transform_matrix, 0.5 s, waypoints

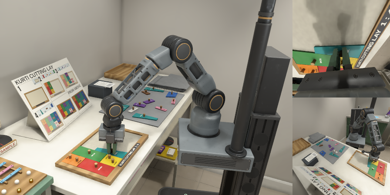R 454 257 36, 0 -1 -100, -100 -5 0, 10. Base. Camera 255 1140 651, 7 -92 -39, -99 -10 5
matrix: 0.052 -0.999 -0.003 0.454 -0.999 -0.052 -0.005 0.257 0.005 0.003 -1.000 0.036; gripper: 0.010
base: 0.000 0.000 0.000

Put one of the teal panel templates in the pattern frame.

matrix: 0.051 -0.999 -0.001 0.454 -0.999 -0.051 -0.006 0.257 0.006 0.001 -1.000 0.036; gripper: 0.025
